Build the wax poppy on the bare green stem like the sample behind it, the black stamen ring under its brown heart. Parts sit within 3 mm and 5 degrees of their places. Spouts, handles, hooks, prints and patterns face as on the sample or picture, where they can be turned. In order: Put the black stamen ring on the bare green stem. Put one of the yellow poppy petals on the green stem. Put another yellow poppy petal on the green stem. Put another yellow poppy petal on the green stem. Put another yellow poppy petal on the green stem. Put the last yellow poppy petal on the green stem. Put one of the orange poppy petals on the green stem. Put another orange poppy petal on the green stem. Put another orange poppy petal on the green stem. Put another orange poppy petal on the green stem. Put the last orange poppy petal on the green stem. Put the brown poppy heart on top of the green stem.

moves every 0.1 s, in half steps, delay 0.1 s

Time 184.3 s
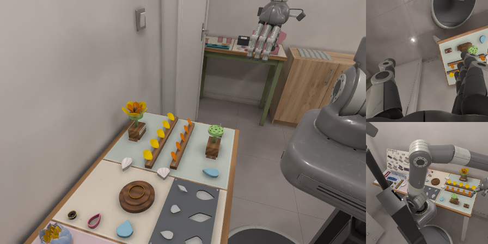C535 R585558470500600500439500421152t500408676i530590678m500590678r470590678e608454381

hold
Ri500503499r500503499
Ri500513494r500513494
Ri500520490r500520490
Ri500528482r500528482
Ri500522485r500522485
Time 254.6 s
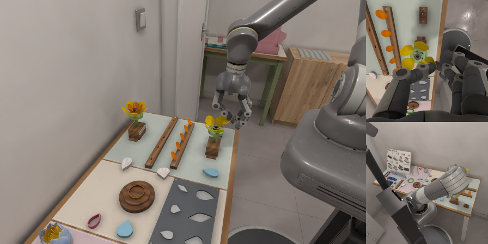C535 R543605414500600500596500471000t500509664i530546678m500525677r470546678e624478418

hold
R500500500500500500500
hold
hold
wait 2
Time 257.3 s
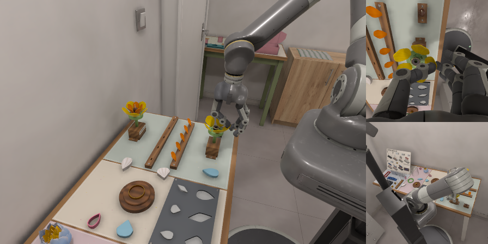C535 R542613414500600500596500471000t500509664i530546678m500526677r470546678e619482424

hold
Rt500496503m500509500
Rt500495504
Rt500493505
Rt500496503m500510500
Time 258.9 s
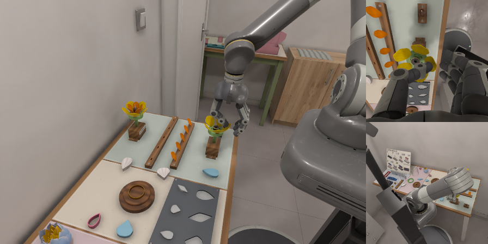C535 R542612414500600500596500471018t500502668i530546678m500543678r470546678e619482423

R491460512500534500500
R481464523500564500500
R474480531500580500500
R472492533500588500500e476496501
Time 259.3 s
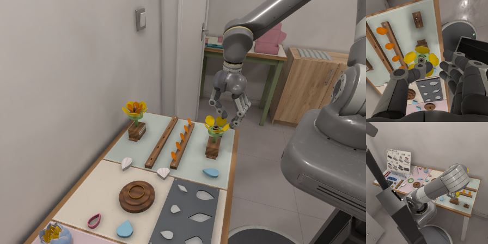C535 R540604418500600500581500441018t500502668i530546678m500543678r470546678e621478419

R472500533500592500500
R472502535500594500500
R472502535500594500500
R472502533502592502500e470498504
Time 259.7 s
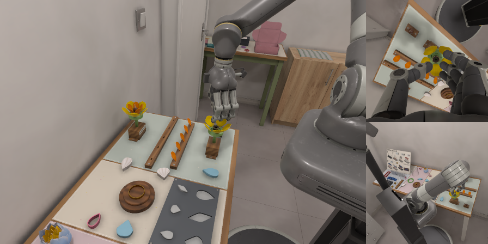C535 R533604425501600500521499402018t500502668i530546678m500543678r470546678e614477419

R472504535502592502500
R470508536500594500500
R466510540500594500500
R464512542500594500500e461512512
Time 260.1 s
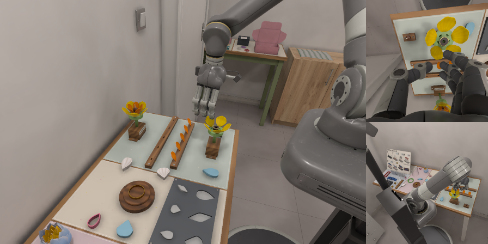C535 R527605433500600500451500413018t500502668i530546678m500543678r470546678e606477420

R463516546500592500500e459518516
R461520550502592500500e455522518
R455524554502592500500
R455530554502592502500
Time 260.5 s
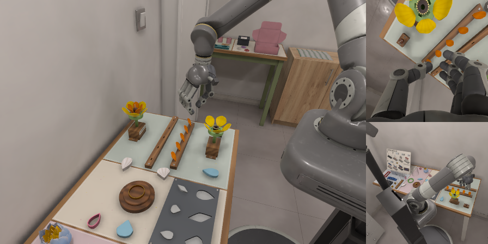C535 R516610446501600500403501476018t500502668i530546678m500543678r470546678e593482425

R461542550502584502500
R470552540500568500500
R485548521500540500500
R498536506e493520516
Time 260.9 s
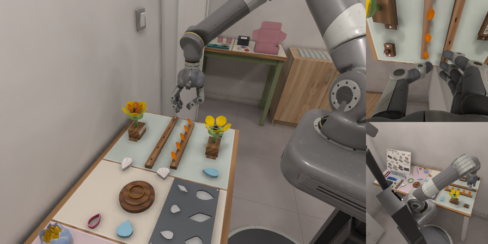C535 R510619454501600499403501525018t500502668i530546678m500543678r470546678e584489429

R504522498
R502512498502500502500
R500504500
hold
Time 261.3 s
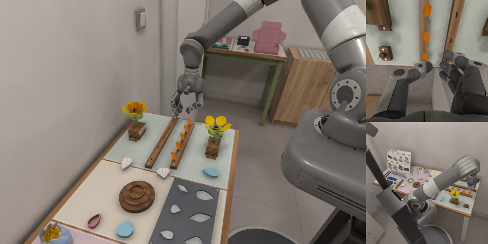C535 R510623454500600500404500528018t500502668i530546678m500543678r470546678e583492431

hold
hold
R500500500t500488507i500511500m500492500r500511500
Rm500493501
Ri500511500m500493500r500511500
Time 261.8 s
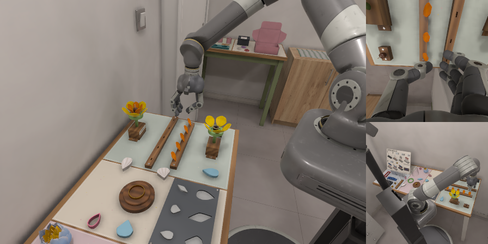C535 R510623454500600500404500528018t500500669i530548678m500542678r470548678e583492431

Ri500507500m500493500r500507500
Rm500493500
Rm500493500
Rm500493500
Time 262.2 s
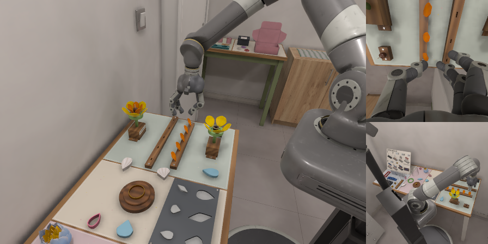C535 R510623454500600500404500528018t500490675i530560678m500531679r470560678e583492431

Rm500494499
hold
Rm500498500
hold
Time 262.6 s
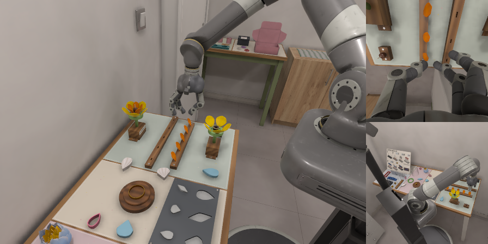C535 R510623454500600500404500528012t500490675i530560678m500525678r470560678e583492431

hold
R502514498
R504530498
R506536498
R506532498
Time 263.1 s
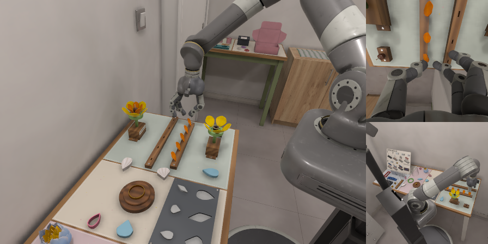C535 R511628454500600500404500528012t500490675i530560678m500525678r470560678e582494432

R508524498
R508516498
R506510498
R504506498
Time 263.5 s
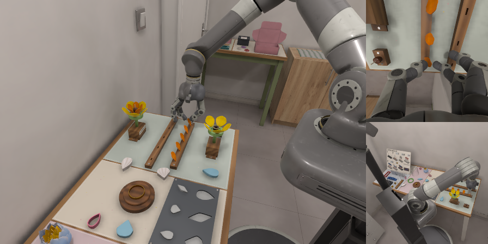C535 R512632454500600500404500528012t500490675i530560678m500525678r470560678e582496433

hold
hold
hold
Rt500511494m500490497
hold
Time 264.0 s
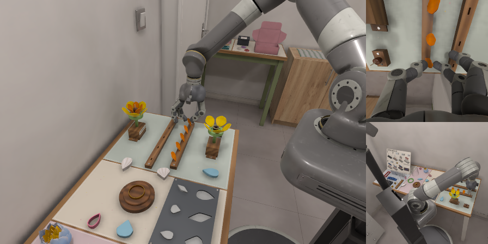C535 R513633454500600500404500528011t500490675i530560678m500525678r470560678e582496433

Rm500490496
Rt500506496m500490496
Rt500507496
Rt500509495
